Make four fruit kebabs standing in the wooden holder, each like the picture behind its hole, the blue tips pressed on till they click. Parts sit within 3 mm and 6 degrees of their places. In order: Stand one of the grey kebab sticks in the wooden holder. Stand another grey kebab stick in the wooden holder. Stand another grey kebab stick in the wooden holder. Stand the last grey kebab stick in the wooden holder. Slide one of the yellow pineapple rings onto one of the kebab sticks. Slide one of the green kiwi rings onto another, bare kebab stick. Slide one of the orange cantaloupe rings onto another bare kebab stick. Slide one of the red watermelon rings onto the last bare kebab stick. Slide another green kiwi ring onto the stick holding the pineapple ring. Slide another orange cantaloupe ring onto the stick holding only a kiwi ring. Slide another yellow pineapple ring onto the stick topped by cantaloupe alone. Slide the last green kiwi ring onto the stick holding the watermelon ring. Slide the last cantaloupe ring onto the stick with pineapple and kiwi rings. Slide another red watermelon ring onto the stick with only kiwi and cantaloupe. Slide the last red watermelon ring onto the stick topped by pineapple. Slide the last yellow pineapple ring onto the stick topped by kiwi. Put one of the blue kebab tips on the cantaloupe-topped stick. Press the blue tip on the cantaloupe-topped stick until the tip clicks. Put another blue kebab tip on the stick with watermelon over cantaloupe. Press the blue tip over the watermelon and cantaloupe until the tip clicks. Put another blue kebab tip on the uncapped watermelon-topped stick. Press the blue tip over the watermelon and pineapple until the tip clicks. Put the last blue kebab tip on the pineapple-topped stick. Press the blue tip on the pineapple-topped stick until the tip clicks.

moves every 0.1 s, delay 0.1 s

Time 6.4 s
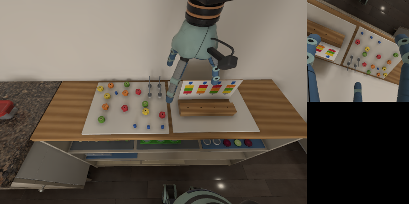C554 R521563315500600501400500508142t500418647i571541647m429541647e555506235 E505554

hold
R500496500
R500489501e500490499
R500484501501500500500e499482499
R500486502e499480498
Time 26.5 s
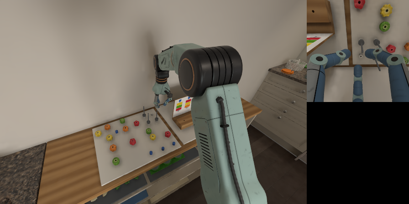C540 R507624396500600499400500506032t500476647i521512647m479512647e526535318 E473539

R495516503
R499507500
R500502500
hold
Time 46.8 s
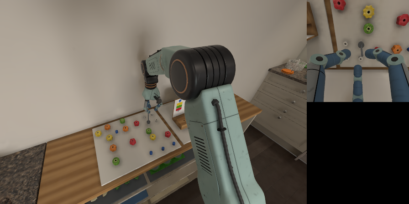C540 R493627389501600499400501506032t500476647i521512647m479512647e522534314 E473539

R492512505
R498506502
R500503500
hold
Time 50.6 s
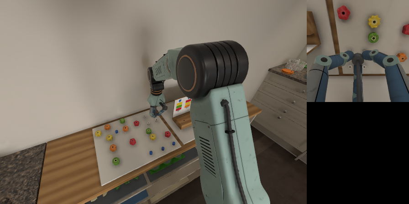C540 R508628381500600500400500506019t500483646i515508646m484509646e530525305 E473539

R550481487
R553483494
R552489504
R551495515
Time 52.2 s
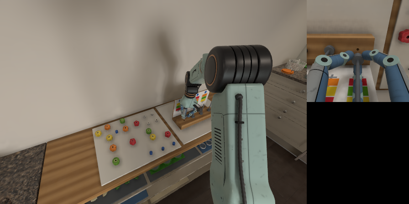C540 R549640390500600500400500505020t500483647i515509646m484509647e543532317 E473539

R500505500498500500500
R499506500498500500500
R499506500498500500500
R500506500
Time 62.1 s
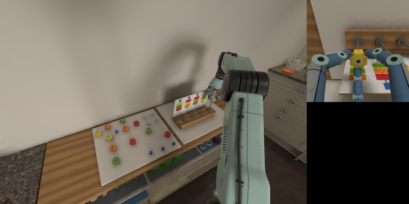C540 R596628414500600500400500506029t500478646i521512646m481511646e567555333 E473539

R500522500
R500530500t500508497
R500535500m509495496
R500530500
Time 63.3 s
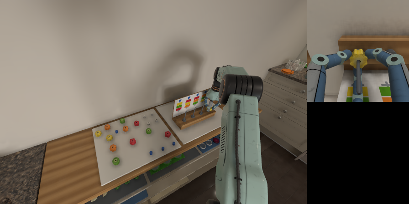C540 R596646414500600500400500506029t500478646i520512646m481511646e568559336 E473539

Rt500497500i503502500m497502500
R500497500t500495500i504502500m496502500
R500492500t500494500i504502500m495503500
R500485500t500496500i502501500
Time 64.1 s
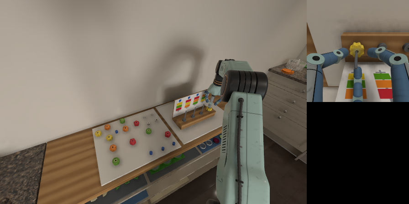C540 R594631411500600500400500506043t500471647i525514647m474514646e564549329 E473539

R471472467
R465480465
R461487465
R459493467
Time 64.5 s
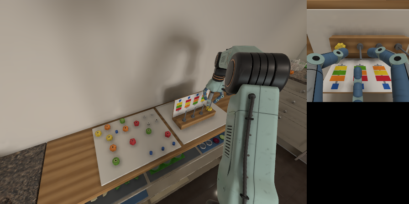C540 R581620397501600501400500506043t500471647i525514647m474514646e555532315 E473539

R457497470
R455500473
R452503475
R452505478
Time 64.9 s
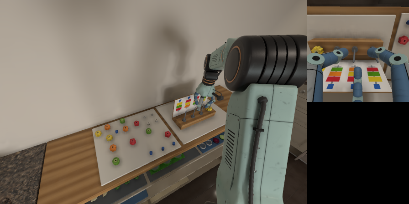C540 R561619384501600500400501506043t500471647i525514647m474514646e546523304 E473539

R451507481
R450509484
R450510487
R449512489
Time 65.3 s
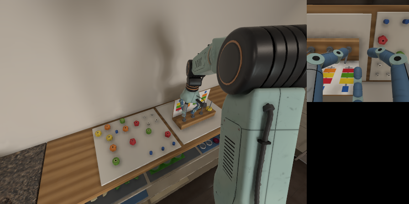C540 R540622376501600500400501506043t500471647i525514647m474515646e539521299 E473539

R450514492
R450516495
R450518498
R450520500
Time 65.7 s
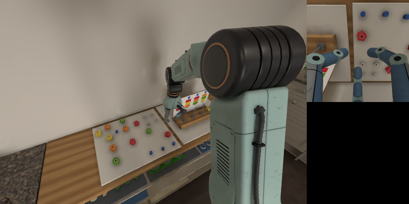C540 R517629373501600500400501506043t500471647i525514647m474515646e531523301 E473539

R453523503
R456527504
R465530505
R474530505
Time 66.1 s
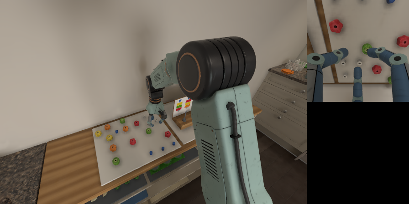C540 R497639374500600500400500506043t500471647i525514647m474515646e522530309 E473539

R486523503
R495516501
R499508500
hold
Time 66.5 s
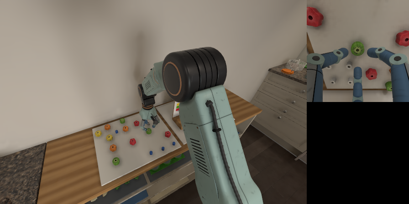C540 R492648376500600500400500506043t500471647i525514647m474515646e519533312 E473539

hold
hold
R500506501
R500513501
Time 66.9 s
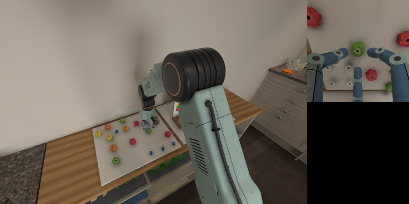C540 R492650376500600500400500506043t500471647i525514647m474515646e519534313 E473539

R500519501
R500520500
R500517500
R500511500
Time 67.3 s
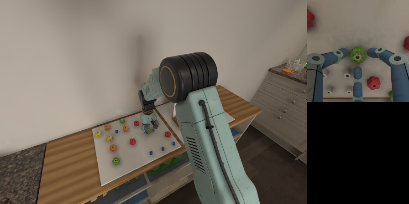C540 R492658376500600500400500506043t500471647i525514647m474515646e517537317 E473539

R500505500
hold
hold
R500500500t500505500i496498500m504498500
hold
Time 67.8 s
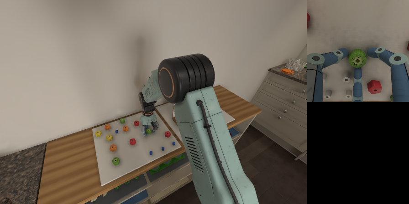C540 R492659376500600500400500506041t500472647i525514647m475514646e517538317 E473539

Rt500505500i496498500m504498500
Rt500505500i496497500m504498500
Rt500505500i496497500m504498500
Rt500500499i500499500m504498500
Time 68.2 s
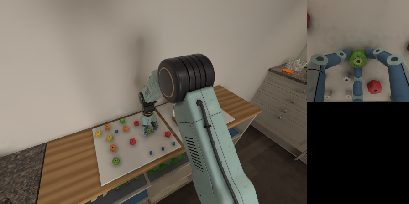C540 R492659376500600500400500506032t500477647i521512647m479512647e517538317 E473539

Rt500503499i496498498m503498499
Rt500506497i492495496m506496497
Rt500509497i489494495m508495496
Rt500507498i492495497m507496497
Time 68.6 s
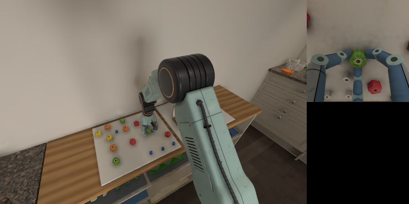C540 R492659376500600500400500506029t500478646i520512646m480511646e517538317 E473539

R500499500
R501493500
R504483500
R515471500
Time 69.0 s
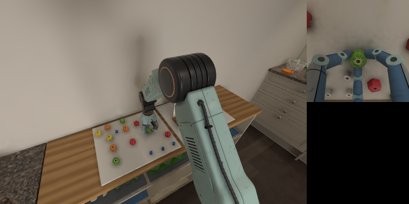C540 R493656376500600500400500506029t500478647i520512646m480511646e518536316 E473539

R527461501
R538460503
R543465504t500507497i491495496m508495496
R545470506i490494496m509495496
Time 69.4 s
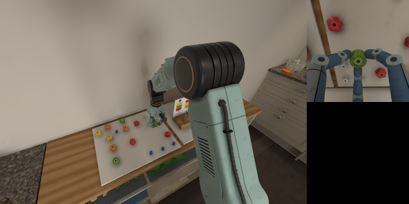C540 R507640377499600500400499505029t500478647i520512646m481511646e527528308 E473539

R547472508t500508496i489493495m510494495
R548474511
R548476512
R548478513
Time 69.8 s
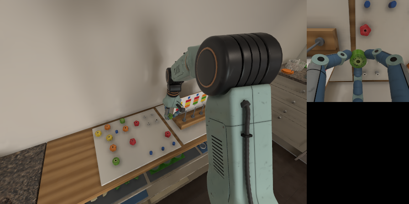C540 R529628381499600500400499506028t500478646i520511646m481511646e536524305 E473539

R547479515
R548480518
R548482519t500507498i491494496m508495497
R548483521t500508497i489494495m509495496
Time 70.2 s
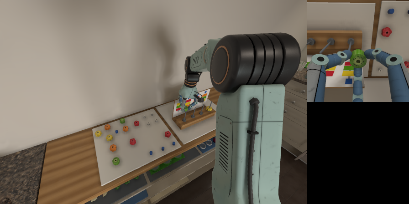C540 R549619388499600500400499506028t500478646i520511646m481511646e543526307 E473539

R548484523
R547487525i491494496
R545490527i490494496
R540497526
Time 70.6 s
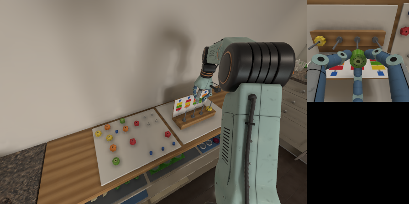C540 R570613399500600500400500506028t500478646i519511646m481511646e552532316 E473539

R533503523
R520508515i490494495
R509510508t500507497i491495496m508495496
R502507503t500506498i492495497m507496497
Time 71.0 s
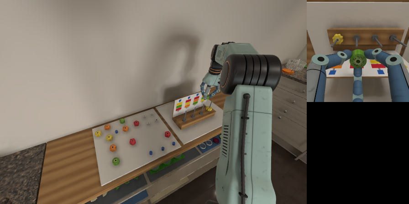C540 R580615406500600499400500506028t500478646i519511646m481511646e557540323 E473539

Ri493496497m506496497
hold
Rt500506498i493495497
R500501500
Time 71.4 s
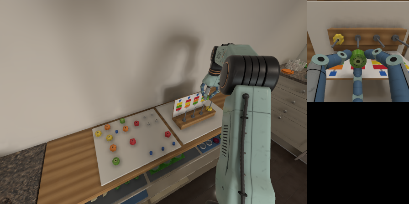C540 R580616406500600500400500506029t500478646i519511646m480511646e558540323 E473539

R500509499
R499517499
R499521500
R500521500
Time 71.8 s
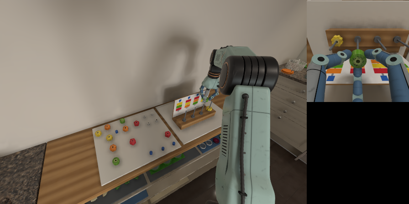C540 R580622406500600500400500506029t500478647i520511646m480511646e558541324 E473539

R500519500
R500517500
R500517500
R500521499
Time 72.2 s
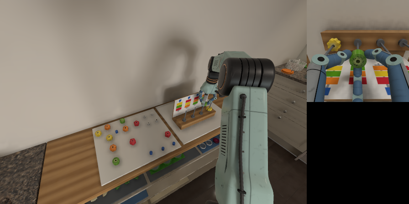C540 R580630406500600500400500506029t500478647i520511646m480511646e558543326 E473539

R500530499
R500535500
R500530500
R500520500
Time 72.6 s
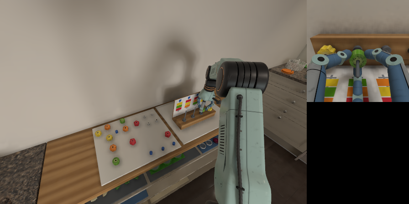C540 R580644406500600500400500506029t500478647i520511646m480511646e559547329 E473539

R500509499
R500503500
R500500500
hold
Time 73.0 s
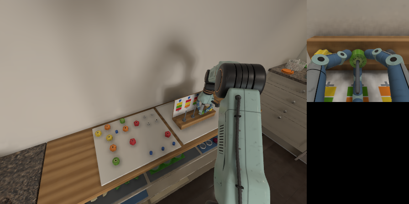C540 R580646406500600500400500506029t500478647i520511646m480511646e559548330 E473539

Rt500505498i495496498m505498498
Rt500502499i498499499m502499499
R500499500t500499500i501501500m499500500
Rt500497500i503502500m497501500
R500497500t500495500i504502500m496502500
R500492500t500494500i505502500m495503500
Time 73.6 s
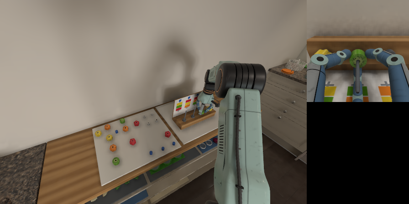C540 R580646406500600500400500506034t500476647i522513647m478512646e559547330 E473539

R500485500t500496500i503502500m497502500
R500470501
R500455500
R499448499500499500500
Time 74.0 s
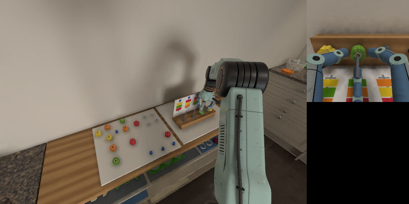C540 R580636406500600500400500506042t500471647i525515647m475514646e558543326 E473539

R495451495
R483463485500498500500
R470477474500497500500
R462489469500496500500
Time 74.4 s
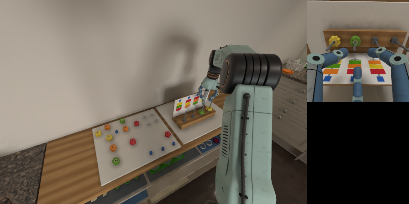C540 R575617401500600501400500503042t500471647i525515647m475514646e553533317 E473539

R457498470499496501500
R456505473499497501500
R455508476499497500500
R453510478499496500500
